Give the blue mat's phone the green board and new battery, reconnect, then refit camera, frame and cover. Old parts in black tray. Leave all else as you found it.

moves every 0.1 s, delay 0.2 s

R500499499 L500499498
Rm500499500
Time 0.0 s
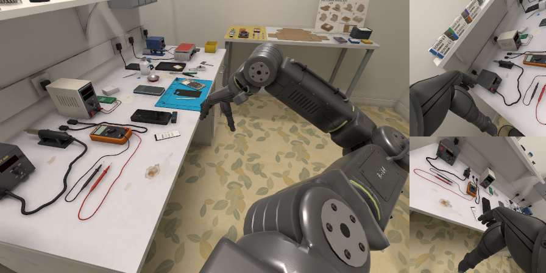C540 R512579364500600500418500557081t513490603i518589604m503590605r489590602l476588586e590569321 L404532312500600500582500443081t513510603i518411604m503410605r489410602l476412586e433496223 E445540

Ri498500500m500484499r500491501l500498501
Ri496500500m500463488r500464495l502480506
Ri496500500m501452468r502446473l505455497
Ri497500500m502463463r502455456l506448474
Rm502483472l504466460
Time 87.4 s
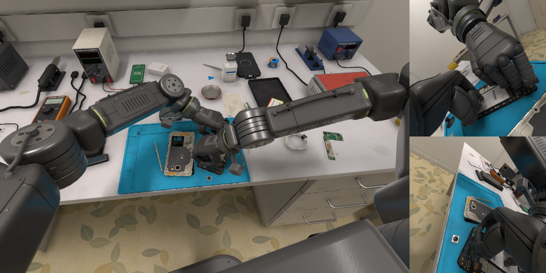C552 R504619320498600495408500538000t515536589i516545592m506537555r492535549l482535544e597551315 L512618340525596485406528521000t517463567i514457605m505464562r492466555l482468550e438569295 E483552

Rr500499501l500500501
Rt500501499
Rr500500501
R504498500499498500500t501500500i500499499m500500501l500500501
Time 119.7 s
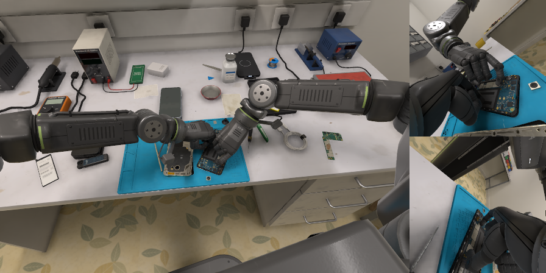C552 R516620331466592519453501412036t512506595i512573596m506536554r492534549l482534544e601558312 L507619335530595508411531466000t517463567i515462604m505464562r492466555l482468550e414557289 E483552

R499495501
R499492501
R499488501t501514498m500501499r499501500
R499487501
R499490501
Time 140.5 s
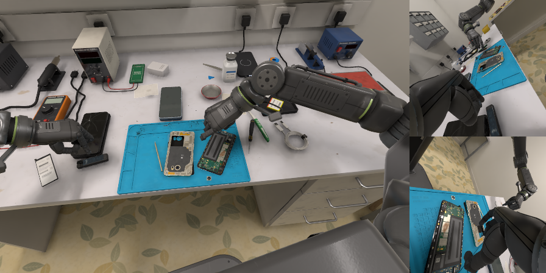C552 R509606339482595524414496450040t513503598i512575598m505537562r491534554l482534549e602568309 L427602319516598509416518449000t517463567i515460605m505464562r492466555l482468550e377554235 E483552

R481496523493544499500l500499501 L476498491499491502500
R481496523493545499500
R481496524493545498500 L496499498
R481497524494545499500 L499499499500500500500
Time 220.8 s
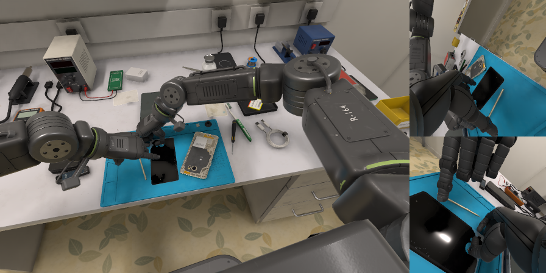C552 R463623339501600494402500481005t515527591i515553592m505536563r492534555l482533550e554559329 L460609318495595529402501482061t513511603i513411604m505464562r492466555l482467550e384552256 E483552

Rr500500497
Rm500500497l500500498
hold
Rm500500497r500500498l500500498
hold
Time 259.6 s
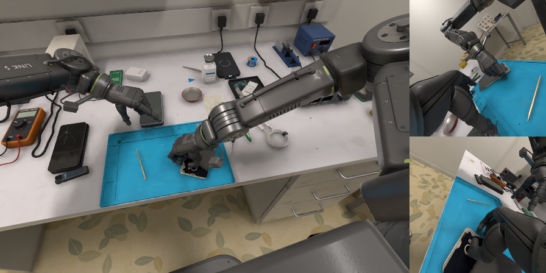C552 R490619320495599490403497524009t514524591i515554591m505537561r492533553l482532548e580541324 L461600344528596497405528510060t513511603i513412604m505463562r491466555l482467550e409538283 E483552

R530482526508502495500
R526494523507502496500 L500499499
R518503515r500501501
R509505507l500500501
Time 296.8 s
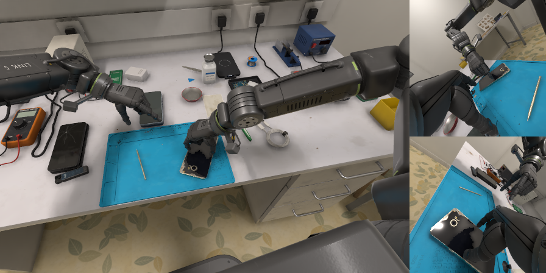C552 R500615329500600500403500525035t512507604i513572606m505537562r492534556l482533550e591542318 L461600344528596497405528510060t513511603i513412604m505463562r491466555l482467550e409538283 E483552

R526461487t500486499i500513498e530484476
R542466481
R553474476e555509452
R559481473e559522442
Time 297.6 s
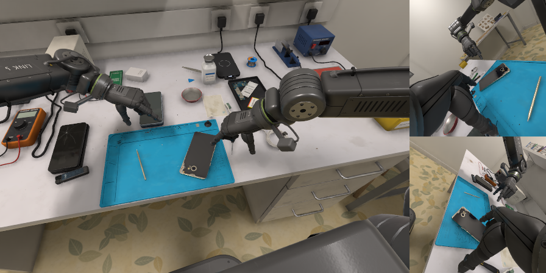C552 R522599320499600501403499525061t512489603i512589604m505537562r492534556l482533550e614542298 L461601344528596497405528510060t513511603i513412604m505463562r491466555l482467550e408538284 E483552

hold
hold
hold
hold
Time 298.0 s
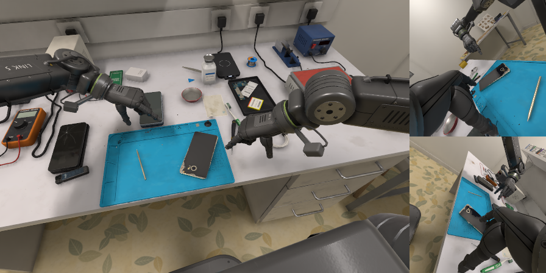C552 R529597317500600501403500525061t512489603i512589604m505537562r492534556l482533550e621548286 L461601344528596497405528510060t513511603i513412604m505463562r491466555l482467550e408539284 E483552

hold
hold
hold
hold
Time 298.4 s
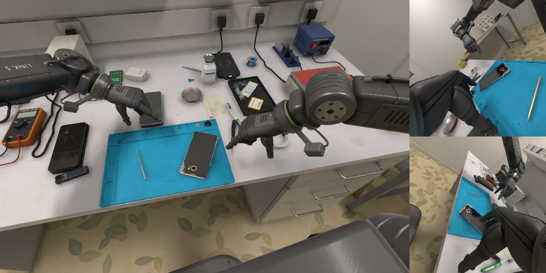C552 R529597317500600500403500525061t512489603i512589604m505537562r492534556l482533550e622548286 L461601344528596497404528510060t513511603i513412604m505463562r491466555l482467550e408539284 E483552

hold
hold
hold
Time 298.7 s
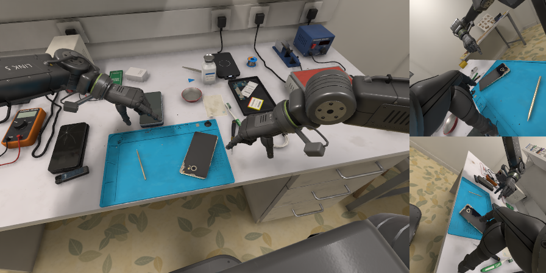C552 R529597317500600500403500525061t512489603i512589604m505537562r492534556l482533550e622548286 L461601344528596497404528510060t513511603i513412604m505463562r491466555l482467550e408538284 E483552

hold
hold
hold
hold
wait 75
done
